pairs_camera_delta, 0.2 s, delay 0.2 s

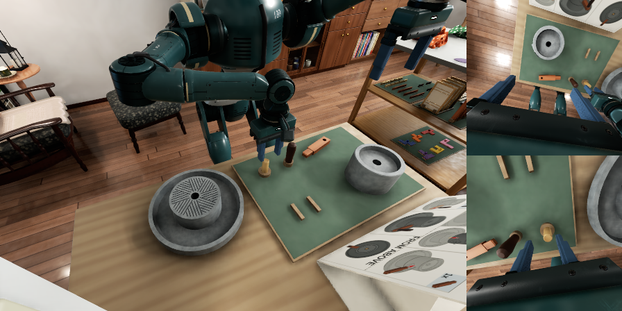R 105 -6 632, 3 71 70, -90 32 -29, 45. L 374 -202 505, 2 71 70, -90 31 -30, 110. Base. Camera 535, -2 -71 -70

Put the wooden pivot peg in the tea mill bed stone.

R: position x=-7 y=+30 z=+25 rotation rx=+0.5 ry=+0.5 rz=+0.2 | L: position x=+0 y=+0 z=+0 | base forward=+0 left=+0 turn_left=+0.0
